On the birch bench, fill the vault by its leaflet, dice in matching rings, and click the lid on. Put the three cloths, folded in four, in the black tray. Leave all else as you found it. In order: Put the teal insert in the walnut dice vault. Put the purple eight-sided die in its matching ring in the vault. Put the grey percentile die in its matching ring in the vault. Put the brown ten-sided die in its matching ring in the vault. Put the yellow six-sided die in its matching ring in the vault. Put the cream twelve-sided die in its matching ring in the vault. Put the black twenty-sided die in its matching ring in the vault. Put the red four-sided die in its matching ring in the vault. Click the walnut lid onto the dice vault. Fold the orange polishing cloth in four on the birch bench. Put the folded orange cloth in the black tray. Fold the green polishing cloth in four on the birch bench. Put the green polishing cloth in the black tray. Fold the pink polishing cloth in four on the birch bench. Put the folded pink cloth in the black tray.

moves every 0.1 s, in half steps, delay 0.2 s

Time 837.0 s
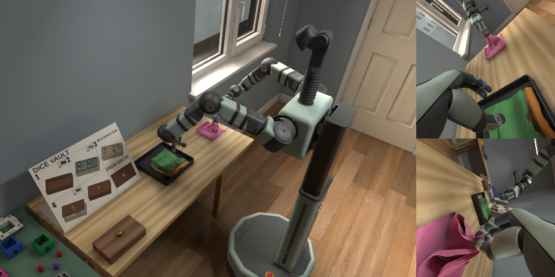C538 R532777649452587487469469410000t514535603i520546604m504545604r492536547e597694659 L482763565503600509474509404040t513487604i520434605m505434605r491467555e517673527

R497498502501496504500
R497498502502496506500
R494498502502496506500
R494500502502496506500
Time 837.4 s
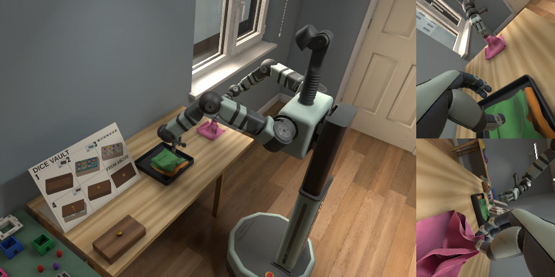C538 R531777649450585486472469409000t514535603i520546604m504545604r492536547e597696660 L482763565503600509474509404040t513487604i520434605m505434605r491467555e517673527

R495502503501494504500
R495502503501494504500
R495500503501496504500
R493500505502496506500
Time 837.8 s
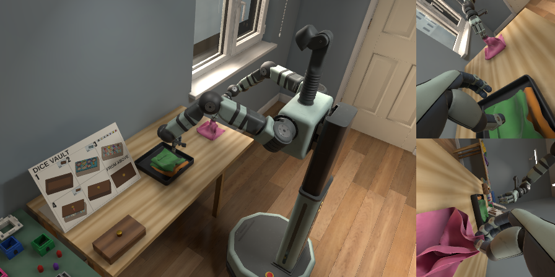C538 R529777650447584485477469408000t514535603i520546604m504545604r492536547e598700660 L482763565503600509474509404040t513487604i520434605m505434605r491467555e517673527

R495502503502494506500
R494502502501494504500
R495500503501496504500
R497500502502498503500
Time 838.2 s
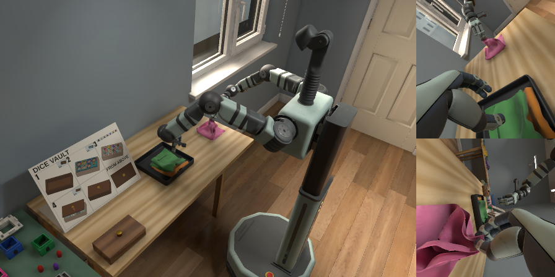C538 R527777651445582483482469407000t514535603i520546604m504545604r492536547e598705660 L482763565503600509474509404040t513487604i520434605m505434605r491467555e517673527

R498500501502498503500e506518505
hold
hold
hold
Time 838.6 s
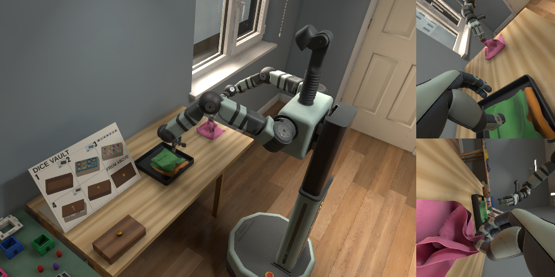C538 R525778652443581483484469406000t514535603i520546604m504545604r492536547e599708661 L482763565503600509474509404040t513487604i520434605m505434605r491467555e517673527

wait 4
R505498494499500498500
R509500491
R510500490499502496500
R511500492498504494500
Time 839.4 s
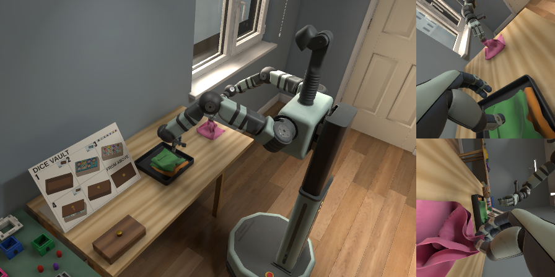C538 R526778651444581482484469406000t514535603i520546604m504545604r492536547e599708661 L482763565503600508474509404040t513487604i520434605m505434605r491467555e517673527

R513502491498504494500
R513504491498504494500
R513502491500502493500
R513502491500502493500
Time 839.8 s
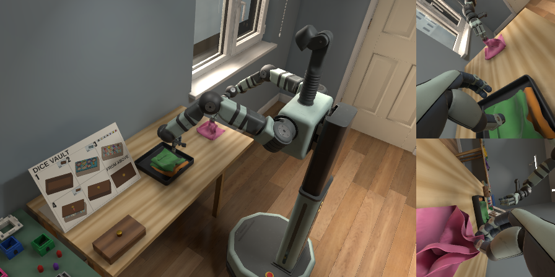C538 R528779650447583483481469407000t514535603i520546604m504545604r492536547e599705661 L482763565503600509474509404040t513487604i520434605m505434605r491467555e517673527

R510502490498504494500
R510504490498504494500
R513502491498502494500
R511502492498502494500
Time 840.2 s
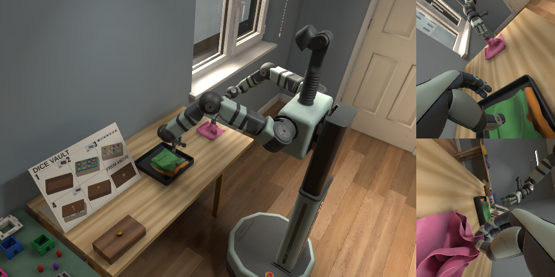C538 R530780648451585484477469408000t514535603i520546604m504545604r492536547e598702660 L482763565503600509474509404040t513487604i520434605m505434605r491467555e517673527

R511504492498504494500
R511504492498504494500
R511504492498502494500
R511504495498502494500
